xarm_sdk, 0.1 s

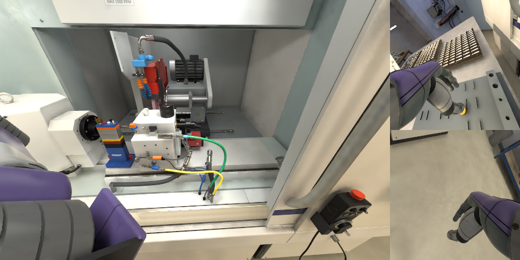R 59 -372 640, -48 4 -88, 68 -62 -39, 13, tips 14 27 125, 15 67 125, 6 43 74, -10 40 66. L -352 444 1065, 1 0 -100, 87 -49 1, 37, tips 15 -21 124, 24 -73 126, 6 -73 125, -10 -41 66. Base. Head 37 31. Camera 73 54 1458, 68 52 -52, 60 -80 0
right.set_servo_cartesian([59.4, -372.1, 639.6, -155.8, 15.6, 54.3])
right.set_gripper_position(116)
right.move_thumb(14.4, 27.0, 124.6)
right.move_index(15.1, 66.7, 125.4)
right.move_middle(6.2, 43.5, 74.2)
right.move_ring(-9.8, 40.2, 65.6)
left.set_servo_cartesian([-352.3, 444.2, 1064.7, 179.7, -0.1, 60.8])
left.set_gripper_position(329)
left.move_thumb(15.4, -20.8, 124.1)
left.move_index(23.6, -72.8, 125.6)
left.move_middle(6.4, -73.1, 125.3)
left.move_ring(-9.8, -40.5, 66.0)
base.move(0.0, 0.0, 0.0)
head.move(37.2, 31.4)

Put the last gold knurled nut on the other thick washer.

right.set_servo_cartesian([59.5, -372.1, 639.7, -155.8, 15.7, 54.3])
right.set_gripper_position(113)
right.move_thumb(14.5, 27.5, 124.1)
right.move_index(14.9, 65.8, 124.9)
right.move_middle(6.3, 43.2, 74.0)
right.move_ring(-9.8, 40.2, 65.7)
left.set_servo_cartesian([-376.2, 404.7, 1038.7, 179.7, -0.1, 67.3])
left.set_gripper_position(328)
left.move_thumb(15.4, -20.9, 124.1)
left.move_ring(-9.8, -40.5, 66.1)
